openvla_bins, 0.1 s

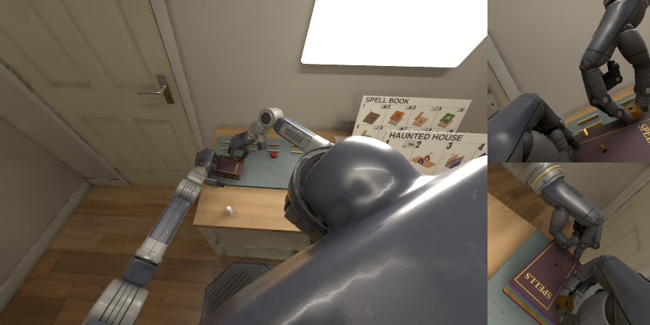R -18 -20 727, 1 62 78, -100 -5 5, 8, tips 16 37 122, 24 61 125, 5 59 124, -10 40 63, -21 39 57. L -116 -15 732, 25 1 97, 1 100 -1, 0, tips 21 -44 80, 18 -45 124, 6 -44 75, -10 -40 66, -22 -39 60. Base. Head -41 52. Camera 627, 0 -62 -79

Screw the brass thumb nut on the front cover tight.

128 128 128 129 150 156 0 128 128 128 128 128 128 128 128 128 128 128 128 128 128 128 128 128 128 128 128 128 1 128 128 128 128 128 128 128 128 128 128 128 128 128 128 128 128 128 128 128 128
